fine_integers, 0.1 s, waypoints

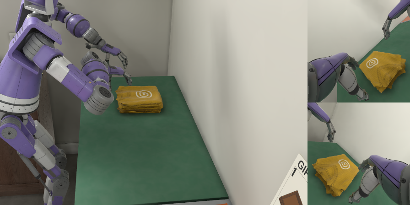R 403 -29 182, 23 5 -97, 96 16 24, 83, tips 15 -2 125, 21 96 126, 4 94 126, -13 96 122. L 436 196 181, 21 -11 -97, -88 42 -24, 81, tips 15 2 125, 21 -95 126, 4 -94 125, -13 -94 122. Base. Camera 94 -1563 985, 27 83 -50, 96 -28 4
40297,-2872,18159,19233,22815,2859,8282,1452,-243,12467,2134,9631,12571,408,9448,12561,-1269,9567,12167,43564,19587,18092,-16054,25422,-3158,8135,1474,180,12461,2125,-9534,12574,382,-9376,12537,-1254,-9405,12181,0,0,0

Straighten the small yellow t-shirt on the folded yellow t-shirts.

40492,-3375,19767,20038,22738,1855,9600,1547,-1061,12319,2138,10444,12421,408,10506,12466,-1271,10464,12174,43861,19864,19761,-16820,25462,-2100,9600,1470,1073,12411,2127,-10366,12522,379,-10375,12543,-1256,-10402,12188,-7,20,1
